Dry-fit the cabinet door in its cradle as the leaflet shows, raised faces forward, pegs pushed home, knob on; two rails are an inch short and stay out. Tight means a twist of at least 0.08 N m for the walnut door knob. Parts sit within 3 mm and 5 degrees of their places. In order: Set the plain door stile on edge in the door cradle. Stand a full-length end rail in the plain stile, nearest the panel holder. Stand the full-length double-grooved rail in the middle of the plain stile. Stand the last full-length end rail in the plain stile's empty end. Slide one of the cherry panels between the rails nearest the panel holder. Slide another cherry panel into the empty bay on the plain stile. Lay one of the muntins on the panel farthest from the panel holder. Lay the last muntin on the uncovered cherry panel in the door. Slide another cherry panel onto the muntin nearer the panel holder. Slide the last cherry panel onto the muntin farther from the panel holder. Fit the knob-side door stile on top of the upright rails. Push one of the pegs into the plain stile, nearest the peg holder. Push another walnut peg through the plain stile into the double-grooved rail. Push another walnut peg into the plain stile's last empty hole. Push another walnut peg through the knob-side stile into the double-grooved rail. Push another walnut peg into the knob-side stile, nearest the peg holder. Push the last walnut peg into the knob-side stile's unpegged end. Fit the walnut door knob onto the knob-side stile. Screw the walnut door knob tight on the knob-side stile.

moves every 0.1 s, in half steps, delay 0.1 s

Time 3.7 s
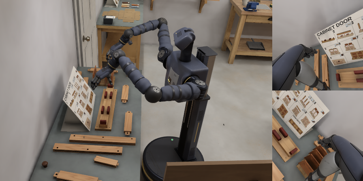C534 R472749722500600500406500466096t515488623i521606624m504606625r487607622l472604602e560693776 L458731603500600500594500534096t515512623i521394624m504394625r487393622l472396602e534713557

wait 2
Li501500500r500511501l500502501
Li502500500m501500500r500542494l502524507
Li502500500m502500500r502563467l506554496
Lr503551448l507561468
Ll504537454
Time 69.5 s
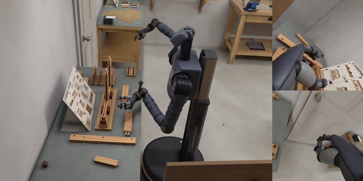C534 R516752814498600502410498543000t533578595i529610621m505540564r490537559l478537555e604742789 L486777616404500473473500596065t515493624i523414625m506414625r490460566l479461559e573809597

R500500498 L500500498500498500500 B500500577
B500500579
B500500580
B500500580
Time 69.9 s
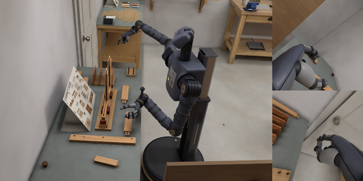C534 R481752789498600501402498520000t533578595i529610621m505540564r490537559l478537555e572742786 L498777589413500451451500587065t515493624i523414625m506414625r490460566l479461559e587809592

B500500579
B500500576
B500500572
B500500567
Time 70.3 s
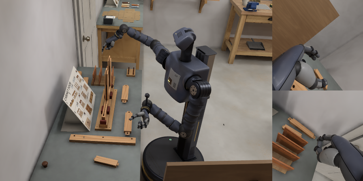C534 R452752756498600501400498496000t533578595i529610621m505540564r490537559l478537555e542742775 L517777566427500431431500573065t515493624i523414625m506414625r490460566l479461559e602809590

B500500562
B500500556
B500500549
L500500502 B500500541
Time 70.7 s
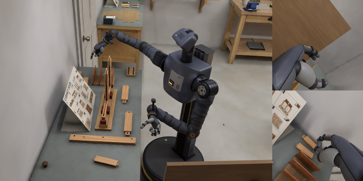C534 R436752727498600501402498478000t533578595i529610621m505540564r490537559l478537555e522742762 L535777552441500419419500559065t515493624i523414625m506414625r490460566l479461559e614809591

R502500502 B500500532
R502500504 B500500523
B500500514
R501498504 L498500500500502500500
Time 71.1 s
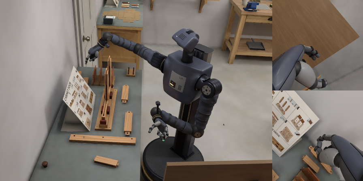C534 R430752712498600500405498469000t533578595i529610621m505540564r490537559l478537555e514742756 L544777546449500414414500551065t515493624i523414625m506414625r490460566l479461559e619809592

hold
hold
hold
hold
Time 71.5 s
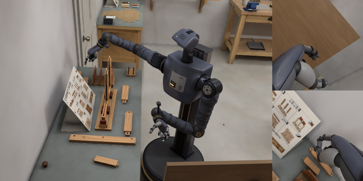C534 R430752712498600500405498469000t533578595i529610621m505540564r490537559l478537555e514742756 L544777546448500414414500552065t515493624i523414625m506414625r490460566l479461559e619809592

R490518519500508500500 L513492478501508490500
R479536539500514500500 L529482456499518480500
R471550554500520502500 L543474440498524472500
R464560563500524502500 L550468431500528466500e595480423
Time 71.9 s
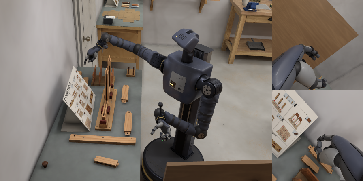C534 R427757718498600500403498476000t533578595i529610621m505540564r490537559l478537555e516742757 L548775540441506419420508559065t515493624i523414625m506414625r490460566l479461559e629809584

R462566569500526502500e510510503 L551466425499532464500e606464410
R461566572500526502500e506510501 L551464423499534464500e613444405
R459566572500528502500e500506498 L553464423499532462500e617422403
R459568572500528502500e494502497 L551464425497532462500e621396404
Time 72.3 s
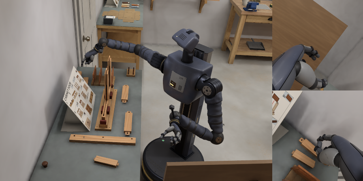C534 R418771733497600501400497496000t533578595i529610621m505540564r490537559l478537555e517744757 L559768524427524436442528576065t515493624i523414625m506414625r490460566l479461559e654797564

R460566570501526504500e489500495 L549466425497530464500e622370412
R462564567501526504500e485498494 L548468429500528466500e617344425
R467554559500522502500e481496492 L539474443500524472500e594344448
R472544550500518502500e479496491 L529478456501518478500
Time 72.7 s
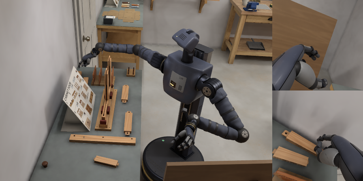C534 R410786748496600501401496515000t533578595i529610621m505540564r490537559l478537555e514743756 L569762509423543453470541586065t515493624i523414625m506414625r490460566l479461559e679765548

R471540544500518502500 L523480459499516480500e549394490
R471546544500518502500 L523482459499516478500e540444513
R470550550500520502500 L526480454499518478500
R474542548500518502500 L527478456500516482500
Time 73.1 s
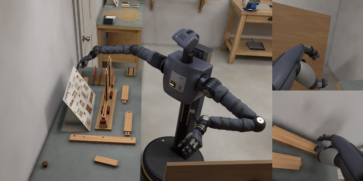C534 R402798760496600501405496531000t533578595i529610621m505540564r490537559l478537555e507741752 L575758499426558465492544589065t515493624i523414625m506414625r490460566l479461559e688750549

R478530535502514502500 L524482467498512486500
R486518520502508502500 L516488480499508490500
L507494491
hold
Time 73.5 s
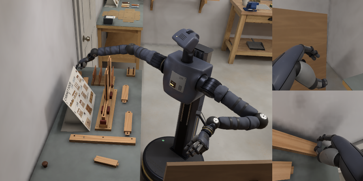C534 R399802765496600502407495537000t533578595i529610621m505540564r490537559l478537555e503739750 L579755495429563470502545590065t515493624i523414625m506414625r490460566l479461559e691749552

R500500498
hold
hold
R492508499
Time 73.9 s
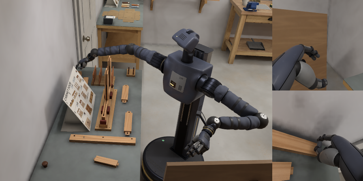C534 R399802765495600502407495537000t533578595i529610621m505540564r490537559l478537555e503739750 L579755495429563470502545589065t515493624i523414625m506414625r490460566l479461559e691749552

R482524500 L500500500
R480528501e456464471
R486526502
R494524501
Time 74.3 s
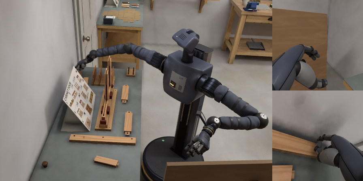C534 R396807765496600502407495537000t533578595i529610621m505540564r490537559l478537555e495733744 L579755495429563469501545589065t515493624i523414625m506414625r490460566l479461559e691749552

R498520502498500502500
R506518501
R512512498500500500500
R520506497
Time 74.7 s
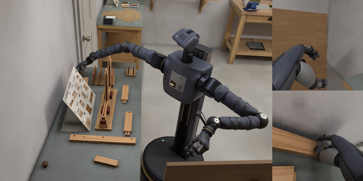C534 R396811765495600502407495537000t533578595i529610621m505540564r490537559l478537555e494732743 L579755495429563470501545589065t515493624i523414625m506414625r490460566l479461559e691749552

R526502499
R528500500
R526498501
R520490499
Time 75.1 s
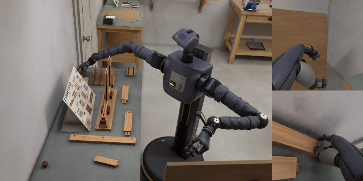C534 R402812765495600502407494537000t533578595i529611621m505540564r490537559l478537555e502735749 L579755495429563469501545589065t515493624i523414625m506414625r490460566l479461559e691749552

R510478499
R495466491500494498500
R481456476499484494500
R474458469497478492500
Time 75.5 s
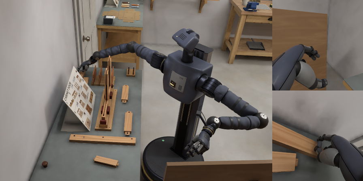C534 R402806764496600502406495534000t533578595i529610621m505540564r490537559l478537555e503735751 L579755495429563469501545589065t515493624i523414625m506414625r490460566l479461559e691749552

R476468469497480494500
R485480480498486496500
R495492493
hold
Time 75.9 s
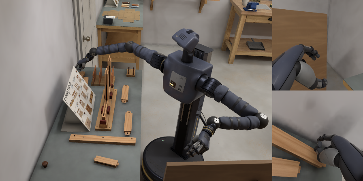C534 R398800758500600500402500521000t533578595i529610621m505540564r490537559l478537555e500734748 L579755495429563470501545589065t515493624i523414625m506414625r490460566l479461559e691749552

hold
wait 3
Rt499492509i499499501m500499505
Rt496470525i497498502m500502528r500501501l500501500
Rt490433531i496497503m500529554l501501501
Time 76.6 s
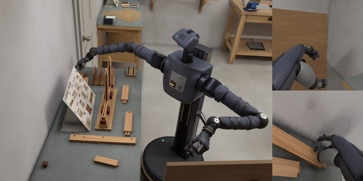C534 R399800758500600499402500521000t532569605i528610622m505538573r490538559l478537555e500734748 L579755495429563469501545589065t515493624i523414625m506414625r490460566l479461559e691749552

Rt487427520i496496502m501553552r500502505
Rt486439504m501562531r500501504l501501504
hold
Rm500520500r500500502
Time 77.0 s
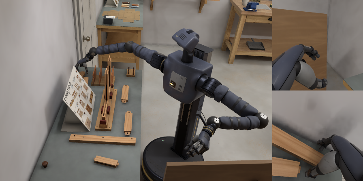C534 R399800758500600499402500521094t517493625i524602625m506600626r490539564l479538558e500734748 L579755495429563469501545589065t515493624i523414625m506414625r490460566l479461559e691749552

Rt498495498r500501502
Rl500500501
hold
hold
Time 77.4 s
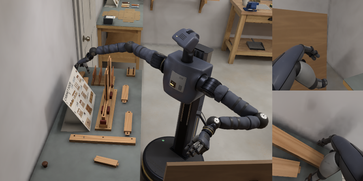C534 R399800758500600499402500522096t515488623i524602625m506606625r490540566l478539560e500734748 L579755495429563469501545589065t515493624i523414625m506414625r490460566l479461559e691749552

hold
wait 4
R505498489511500491500t500512502i500496500m500494500
R508496481518500482500t500518502i500490500m500488500
R504490483518502484500t500517501m500488500
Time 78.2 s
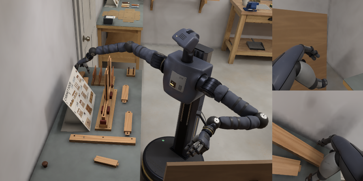C534 R400800756506600506402505522086t515497624i523596627m506600625r490540566l478539560e498732747 L579755495429563469501545589065t515493624i523414625m506414625r490460566l479461559e691749552

R499484494513504490500t500506500m500488500
R487486508501504494500t500504500i500494499m500495500
R474492519490504497500i500497500m500495500
R473504511487498506500i500496500m500496500
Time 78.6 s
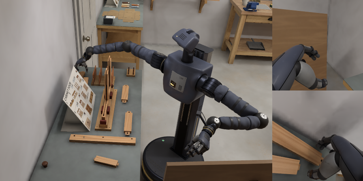C534 R397797758512599507404510525068t515506624i524588626m506590625r490540566l478539560e493730742 L579755495429563469501545589065t515493624i523414625m506414625r490460566l479461559e691749552

R480514503489490511500t500504500i500501500m500498500
R488518500492490515500t500512500i500496500m500496500r500501498l501501498
R494514499494492517500t500502500i500499500m500499500r500501500l501500500
R498510500t500496500r500500501
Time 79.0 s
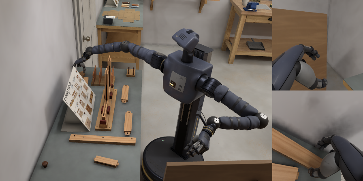C534 R394800757502600501402501518057t515514625i524586626m506586625r490541565l479539559e493730742 L579755495429563470501545589065t515493624i523414625m506414625r490460566l479461559e691749552

R500504500499498504500l500500501
hold
hold
hold
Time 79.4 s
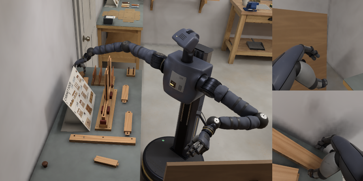C534 R393801757500600501401500517064t515507625i524586626m506586625r490540566l479539560e493731743 L579755495429563469501545589065t515493624i523414625m506414625r490460566l479461559e691749552

hold
R500526500498500498500
R500550498
R500548500
R500536502e488510483
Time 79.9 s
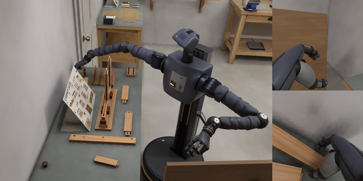C534 R394809757501600500401501517064t515507625i524586626m506586625r490540566l479539560e489731738 L579755495429563470501545589065t515493624i523414625m506414625r490460566l479461559e691749552

R500520502e495510491
hold
hold
hold
hold
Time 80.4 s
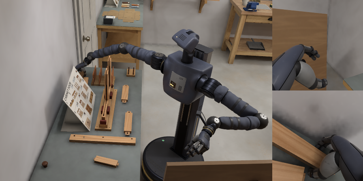C534 R394811757500600500401500517064t515507625i524586626m506586625r490540566l479539560e488732737 L579755495429563469501545589065t515493624i523414625m506414625r490460566l479461559e691749552

hold
R500500498
hold
R500500498
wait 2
Rt500504500i500497500m500496500
Ri500496500m500495500
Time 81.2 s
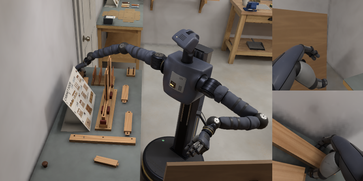C534 R393811757500600500401500517064t515507625i524586626m506586625r490540566l479539560e488732737 L579755495429563469501545589065t515493624i523414625m506414625r490460566l479461559e691749552

Rt500504500i500496500
Rt500504500i500496500m501495500
Rt500504500i500495500m501495500
Rt500504500i500495500m500495500
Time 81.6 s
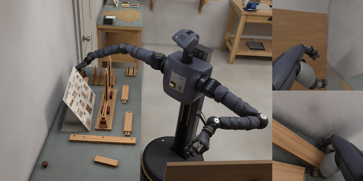C534 R393811757500600500401500517054t515512625i524581626m506580625r490540566l479539560e488732737 L579755495429563469501545589065t515493624i523414625m506414625r490460566l479461559e691749552

Rt500504500i500495500m500495500
Rt500504500i500494500m500498500
Rt500499500i500494500m500501500
Rt501516498i499493499m500493498r500500499l500500499
Rt503533491i499485496m499484495r500500497l500500497
